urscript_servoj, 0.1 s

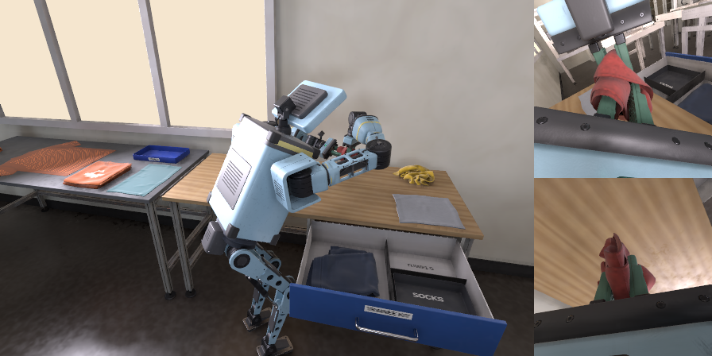R joints 128 11 -82 82 103 -96 142, 503 10 425, -4 11 -99, -93 -36 0, 14. L joints 109 55 -90 124 -153 0 -156, 489 38 439, 35 -93 -6, -82 -28 -51, 17. Torso joints 394. Base. Camera -472 -1144 1031, 36 82 -44, 91 -42 -3
servoj([2.2304, 0.2006, -1.4333, 1.4369, 1.7929, -1.6746, 2.4709]) # right
rq_move(222) # right
servoj([1.8954, 0.9633, -1.5695, 2.1654, -2.6732, -0.0030, -2.7221]) # left
rq_move(217) # left
set_torso([0.394])
set_base([0.000, 0.000, 0.0000])

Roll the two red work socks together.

servoj([2.2311, 0.1964, -1.4336, 1.4371, 1.7934, -1.6734, 2.4752]) # right
rq_move(238) # right
servoj([1.8965, 0.9569, -1.5700, 2.1571, -2.6758, -0.0066, -2.7247]) # left
rq_move(209) # left
set_base([0.000, 0.000, 0.0005])
